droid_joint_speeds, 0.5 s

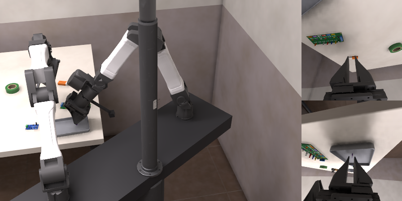R joints 46 23 121 -4 93 3, 372 12 825, 49 42 -76, -66 75 -1, 14. L joints 30 62 30 60 81 -18, 557 2 902, 33 -37 -87, 76 65 2, 17. Camera -722 644 1843, 58 -56 -60, -70 -72 -1

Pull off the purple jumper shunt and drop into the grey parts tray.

[0.00, -0.07, -0.01, 0.10, -0.01, 0.00, 0.82, 0.00, 0.00, 0.00, 0.01, 0.00, 0.00, 0.77]
